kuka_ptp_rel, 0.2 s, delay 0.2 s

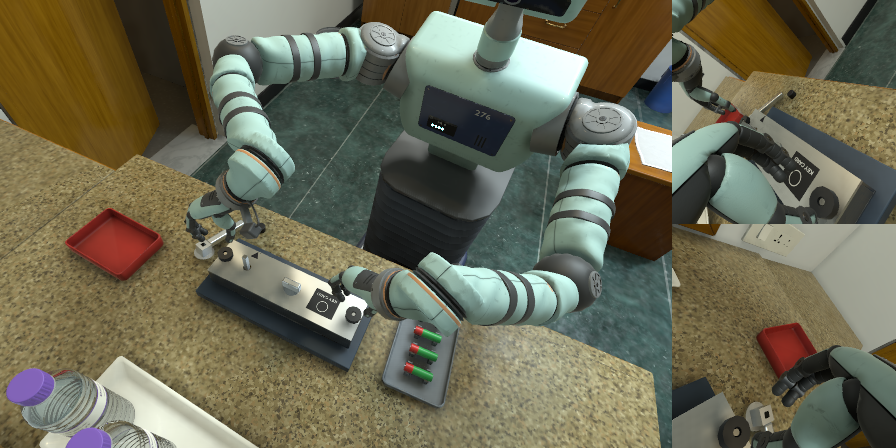R joints 100 60 -72 92 115 -138 166, 627 -269 122, -1 0 -100, 41 -91 0, 34, tips 12 16 104, 20 63 105, 5 63 105. L joints 86 27 -31 70 121 -112 -9, 599 4 123, 0 0 -100, 12 99 0, 34, tips 13 -16 105, 20 -63 105, 5 -63 105. Torso joints 117. Base. Camera 852 72 646, -56 -27 -79, -52 85 8

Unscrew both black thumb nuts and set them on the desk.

R: PTP_REL {A1 8.19, A2 -3.71, A3 -13.67, A4 -3.15, A5 4.97, A6 8.44, A7 -0.45}
L: PTP_REL {A1 0.10, A2 -0.09, A3 0.00, A4 -0.07, A5 -0.04, A6 -0.05, A7 0.07}
L: GRIP(34.0)
